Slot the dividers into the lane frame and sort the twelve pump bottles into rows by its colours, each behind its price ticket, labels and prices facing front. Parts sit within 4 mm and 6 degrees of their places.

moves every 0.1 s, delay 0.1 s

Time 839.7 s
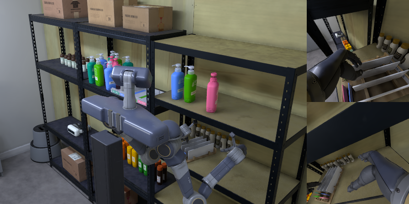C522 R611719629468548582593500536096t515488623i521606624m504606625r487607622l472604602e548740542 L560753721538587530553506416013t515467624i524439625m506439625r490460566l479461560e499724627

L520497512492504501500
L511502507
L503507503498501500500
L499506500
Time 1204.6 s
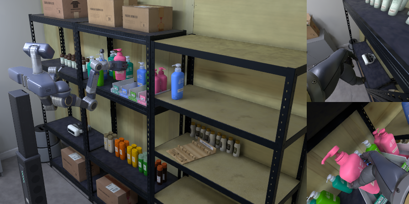C522 R441641808521523595598498479083t514497625i520594625m504595625r487594622l472592608e385706771 L296720915545585527566489425042t515493625i515414625m506457574r490460566l479460560e290735832

R526492456500517500500
R527496457500518500500
R529500458501518500500t504541499r500493500e515505489
R530504459501518499500
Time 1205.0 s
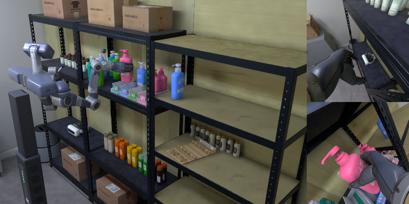C522 R455640789546522586588499453083t514497625i520594625m504595625r487594622l472592608e391705767 L296720915545585527566489425042t515493625i515414625m506457574r490460566l479460560e290735832

R530508461500518499500
R530511463500518500500
R530513465500517500500r501492500
R528512467500516500500
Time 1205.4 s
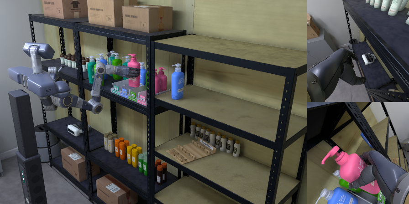C522 R470645772567522571573498431083t514496625i520594625m504595625r487594622l472592608e395710761 L296720915545585527566489425042t515493625i515414625m506457574r490460566l479460560e290735832

R525511472500515500500
R521509478500512499500
R517507486500509499500
R515505498
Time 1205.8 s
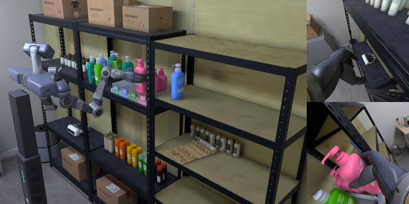C522 R481650762579522557558498419083t514496625i520594625m504595625r487594622l472592608e397714757 L296720915545585527566489425042t515493625i515414625m506457574r490460566l479460560e290735832

R513503509
R512502511
R509501509500501500500
R503499504t503540500r501491500
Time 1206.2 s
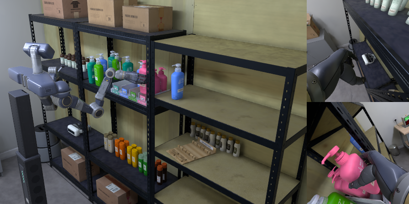C522 R487653767580522555557498418083t514496625i520594625m504595626r487594622l472592608e397714757 L296720915545585527566489425042t515493625i515414625m506457574r490460566l479460560e290735832

hold
hold
hold
hold
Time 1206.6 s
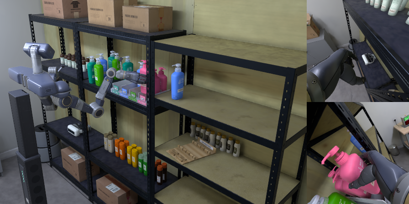C522 R487652767580522555557498418083t514496625i520594625m504595626r487594622l472592608e397713757 L296720915545585527566489425042t515493625i515414625m506457574r490460566l479460560e290735832

hold
R498498499
R497498499
hold
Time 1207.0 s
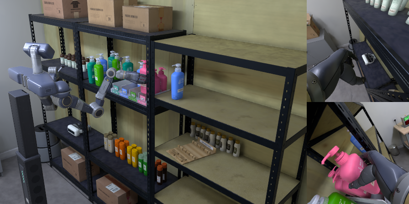C522 R487653767580522555557498418083t514496625i520594625m504595626r487594622l472592608e397714757 L296720915545585527566489425042t515493625i515414625m506457574r490460566l479460560e290735832

hold
R499502499501500500500
R500508499
R500513499501500500500
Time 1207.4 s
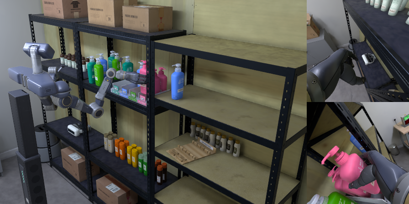C522 R487655768580522556557498418083t514496625i520594625m504595626r487594622l472592608e396715757 L296720915545585527566489425042t515493625i515414625m506457574r490460566l479460560e290735832

R501516499
R502516501501500500500
R503515502
R502514503501500500500
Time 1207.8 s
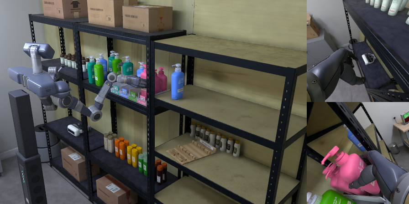C522 R489663769580521556557499418083t514496625i520594625m504595626r487594621l472592608e393720755 L296720915545585527566489425042t515493625i515414625m506457574r490460566l479460560e290735832

R502512502
R501511501t503539500
R500509499
R499508499
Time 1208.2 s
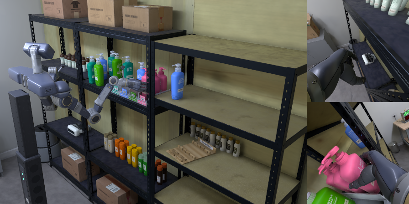C522 R490669770580521556557500418083t514496625i520594625m504595626r487594621l472592608e391724753 L296720915545585527566489425042t515493625i515414625m506457574r490460566l479460560e290735832

R498506498
R498504498
R498502498
hold
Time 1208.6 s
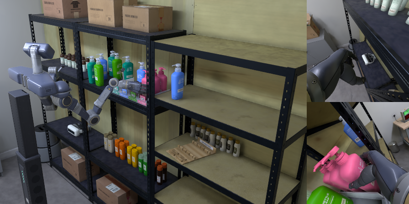C522 R490672770580521556557500418083t514496625i520594625m504595626r487594621l472592608e389726752 L296720915545585527566489425042t515493625i515414625m506457574r490460566l479460560e290735832

hold
Rt499509501i500497501m500508500r500508500l500507497
Rt497489497i500508499m500517498r500514498l500509496
Rt496485494i500509498m500518497r500517496l500509496
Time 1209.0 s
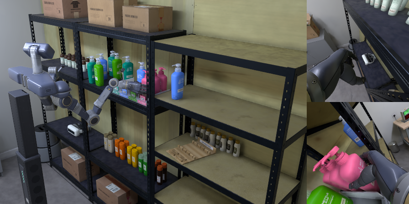C522 R490671770580521556557500418090t512495624i519598625m504602626r487600621l472597606e389726752 L296720915545585527566489425042t515493625i515414625m506457574r490460566l479460560e290735832

R499500498t498483493i501509498m500517496r499514496l499509495
R500503499t499494498m500507500r500506499l499507496
Rt501504502i501503500m500501501r500502501
Rt501507504i501502500m500497502l499503498
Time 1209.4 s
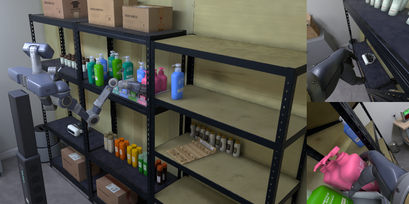C522 R490671770580521556557500418096t510482620i520607623m504616624r486613619l471606601e389726752 L296720915545585527566489425042t515493625i515414625m506457574r490460566l479460560e290735832

Ri501502500
Ri501504499
Ri501504498
hold
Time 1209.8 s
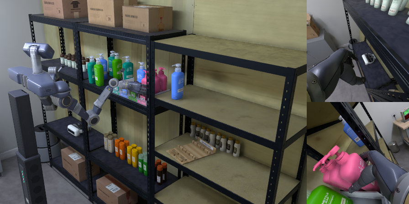C522 R490672770580521556557500418096t511487622i521610622m504614624r486613619l471606601e389726752 L296720915545585527566489425042t515493625i515414625m506457574r490460566l479460560e290735832

hold
Ri500503499
hold
R500500498
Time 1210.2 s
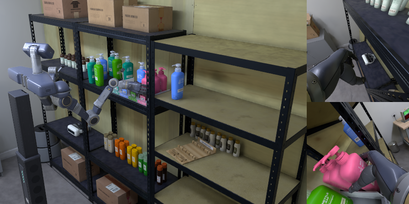C522 R490672770580521556557500418096t511487622i522610622m504614624r486613619l471606601e389726752 L296720915545585527566489425042t515493625i515414625m506457574r490460566l479460560e290735832

hold
R500500497
hold
R500499498
hold
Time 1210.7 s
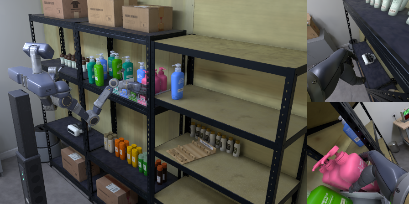C522 R490672770580521556557500418096t511487622i522612622m504614624r486613619l471606601e389726751 L296720915545585527566489425042t515493625i515414625m506457574r490460566l479460560e290735832

R497499497
R492499493
R486499489
R482499486
R480498487
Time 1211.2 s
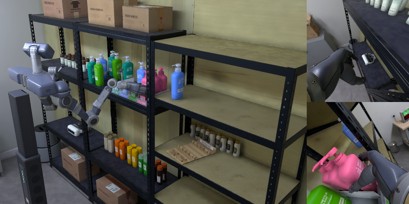C522 R486672767580521556557500418096t511487622i522612622m504614624r486613619l471606601e387728750 L296720915545585527566489425042t515493625i515414625m506457574r490460566l479460560e290735832

R480497490499500501500
R480493491498502503500
R479490487497506504500
R479486480497509504500
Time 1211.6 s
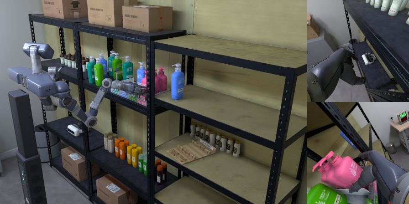C522 R477670763581524553555500416096t511487622i522612622m504614625r486613619l471606601e386728752 L296720915545585527566489425042t515493625i515414625m506457574r490460566l479460560e290735832

R480483472497511503500
R482483469497512503500
R485485472497511503500
R489487476497509503500
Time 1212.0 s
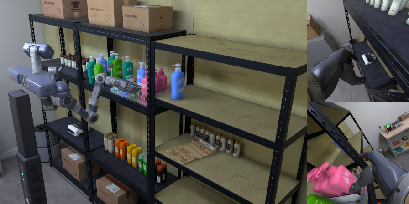C522 R468663751587531538540498408096t511487622i522612622m504614625r486613619l471606601e388722756 L296720915545585527566489425042t515493625i515414625m506457574r490460566l479460560e290735832

R492490481498507503500e510490503
R495494487499504502500
R498497493
hold
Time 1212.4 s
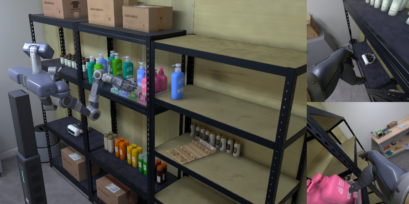C522 R465660744589535529532497405096t511487622i522612622m504614625r486613619l471606601e391719757 L296720915545585527566489425042t515493625i515414625m506457574r490460566l479460560e290735832

hold
hold
B500497500
B500489500
B500478500
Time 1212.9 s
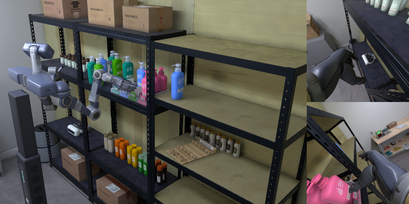C522 R465659744589535529532497405096t511487622i522612622m504614625r486613619l471606601e393719756 L296720914545585527566489425042t515493625i515414625m506457574r490460566l479460560e292735830

B500466501
B500456501
B500449500
B500443500
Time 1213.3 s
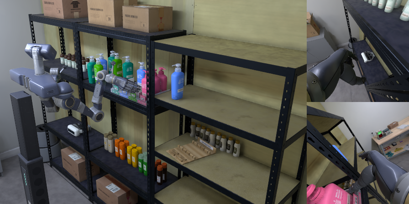C522 R477659732589535529532497405096t511487622i522612622m504614625r486613619l471606601e405719742 L307720902545585527566489426042t515493625i515414625m506457574r490460566l479460560e304735817

B500440500
B500439500
R497499501 B500441500
B500445501
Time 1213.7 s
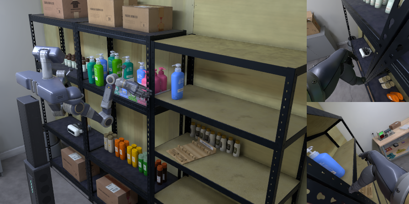C522 R495660711589535529532497405096t511487622i522612622m504614625r486613619l471606601e423719722 L326720882545585527566489426042t515493625i515414625m506457574r490460566l479460560e322735797

B499451501
B499459500
B500469500
B500479500
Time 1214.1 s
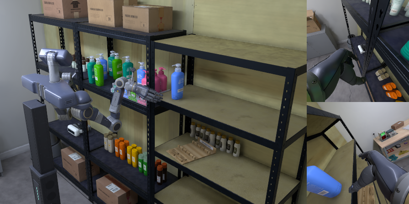C522 R510660695589535530533497406096t511487622i522612622m504614625r486613619l471606601e436719709 L340719865545585528566489426042t515493625i515414625m506457574r490460566l479460560e335735783

B500491500
hold
hold
hold
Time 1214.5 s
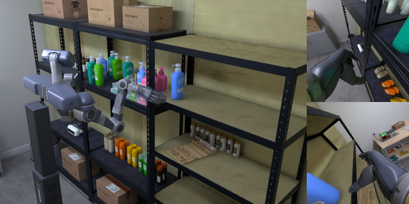C522 R511660694589535530533497406096t511487622i522612622m504614625r486613619l471606601e437719707 L342720864545585527566489426042t515493625i515414625m506457574r490460566l479460560e336735781

hold
hold
hold
Lt500501500i501497500m500500502r500500501
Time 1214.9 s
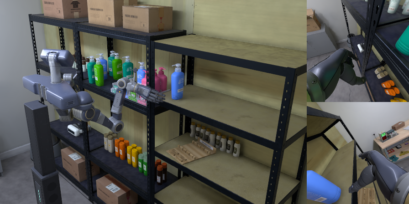C522 R511660694589535529533497406096t511487622i522612622m504614625r486613619l471606601e437719707 L342720864545585527566489426042t515493625i515414625m506457574r490460566l479460560e336735781

Lt500507501i502492501m499498517r500502510l500501501
Lt500514500i504487501m498480540r498493535l501502521
R498499500 Lt500517499i505487500m498456547r497468552l498483544
Lt500513498i505489498m499445534r495440545l492448545
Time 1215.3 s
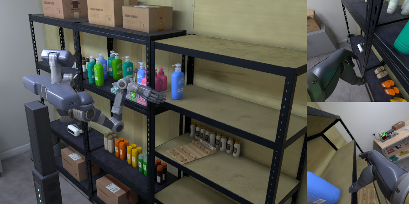C522 R511660694589535529533497406096t511487622i522612622m504614625r486613619l471606601e437719707 L342720864545585527566489426062t515503625i517403626m505449603r490460588l480464571e336735781

Li503493498m500457513r498445523l492435522
Lm500475500r501466504l495452500
Lr502484498l500481494
Lm500495499r501491498l501494497
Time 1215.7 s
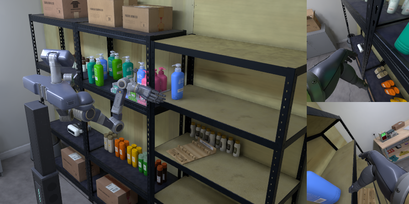C522 R511660694589535529533497406096t511487622i522612622m504614625r486613619l471606601e437719707 L342720864545585527566489426096t515512623i521394624m504397626r487401623l472400605e336735781

Lr500494499l500496498
hold
L501498498t500491501i500504501m500505500r500505500l500502501
L507495495502500499500t500490501i500512501m500512500r500512500l500508504
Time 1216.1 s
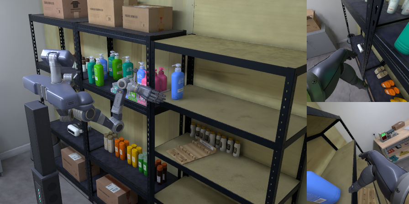C522 R511660694589535529533497406096t511487622i522612622m504614625r486613619l471606601e437719707 L342720864545585527566489426096t515512623i521394624m504394625r488393622l472396602e336735781

L515491492504500497500i500513501m500512500r500512500
L522487488505500495500t500494500i500505500m500505500r500505500l500506503
L528484486506500494500r500503500l500503502
L535481484507500493500t500491501i500502500m500502500r500502500
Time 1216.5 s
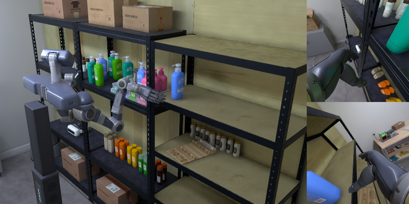C522 R511660694589535529533497406096t511487622i522612622m504614625r486613619l471606601e437719707 L349715861550581532566490425081t515501624i521406625m504405625r488405622l472404607e340736779

L539479482508500492500t500499500i500502500
L541478481509500492500
L541477481509500492500
L541477481509499491500
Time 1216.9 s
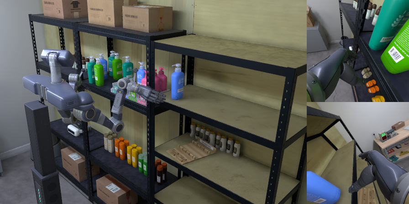C522 R511660694589535529533497406096t511487622i522612622m504614625r486613619l471606601e437719707 L367706853558569542565492424076t515498624i521407625m504407625r488407622l472407608e346737775

L541478481509499491500
L542478482509499491500
L542478484509499491500e512499495
L543478490509499491500
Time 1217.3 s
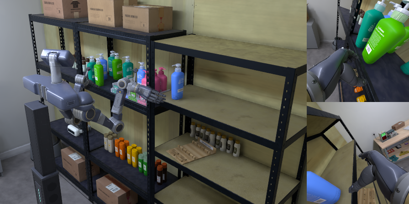C522 R511660694589535529533497406096t511487622i522612622m504614625r486613619l471606601e437719707 L387695846566554552565493424077t515499624i521407625m504407625r488407622l472407608e352737771

L543478498509500492500
L543478507508501494500
L542479514507502496500
L539480521506503496500
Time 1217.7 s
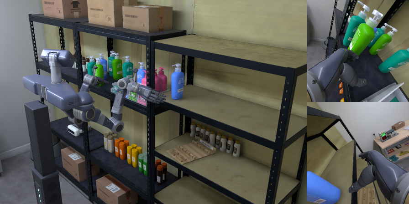C522 R511660694589535529533497406096t511487622i522612622m504614625r486613619l471606601e437719707 L407685847571540558564496424077t515499624i521407625m504407625r488407622l472407608e360732773

L535480526506503496500
L529480532506504496500
L524480536505504496500e507479520
L518481538504504496500
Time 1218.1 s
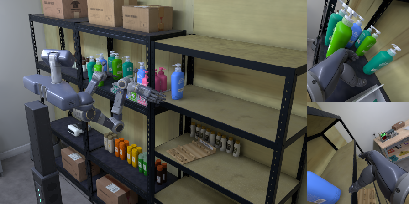C522 R511660694589535530533497406096t511487622i522612622m504614625r486613619l471606601e437719707 L423676860576531557560499420077t515499624i521407625m504407625r488407622l472407608e365724781

L513483537504504496500
L510487532503503496500
L508489526502502497500
L508493518502502498500
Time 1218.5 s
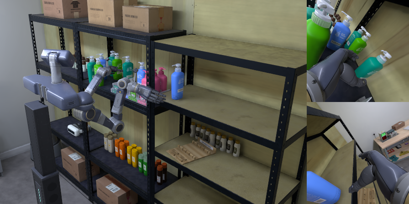C522 R511660694589535530533497406096t511487622i522612622m504614625r486613619l471606601e437719707 L430669875581524554555500417077t515499624i521407625m504407625r488407622l472407608e367715787

L508497512501501499500
L505498505
hold
hold
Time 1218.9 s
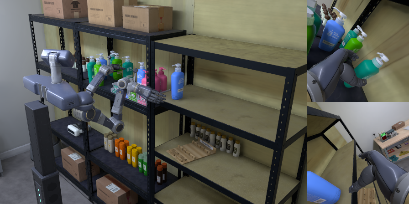C522 R511660694589535530533497406096t511487622i522612622m504614625r486613619l471606601e437719707 L434668879582522553554500416077t515499624i521407625m504407625r488407622l472407608e369712788

L498499499
L499500500
L505500504
L512499509
L517499511
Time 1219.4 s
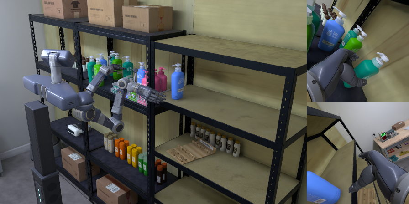C522 R511660694589535530533497406096t511487622i522612622m504614625r486613619l471606601e437719707 L435668881582522553554500416077t515499624i521407625m504407625r488407622l472407608e370710789

L518500511
L516499510
L513498508
L510499505
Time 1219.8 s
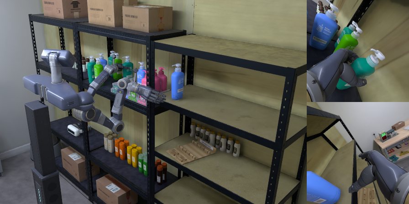C522 R511660694589535529533497406096t511487622i522612622m504614625r486613619l471606601e437719707 L444668887582522553554500416077t515499624i521407625m504407625r488407622l472407608e373703790

L506499503
L503499501
hold
hold
